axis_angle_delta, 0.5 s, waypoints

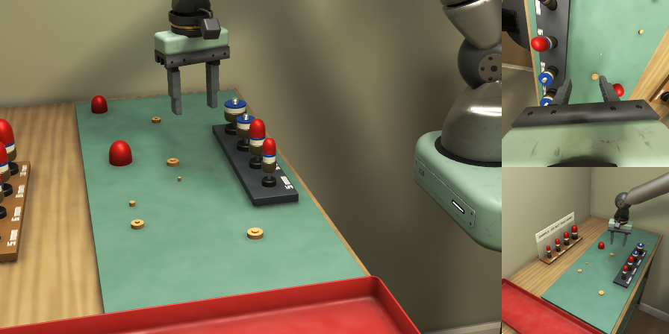R 534 -71 991, 0 0 -100, 96 26 0, 53. Camera 738 1160 1435, -22 -89 -41, -97 24 -1

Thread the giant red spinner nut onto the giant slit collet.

position: 6.0 -3.0 -1.9; rotation: 0.00 0.00 1.00 58.9
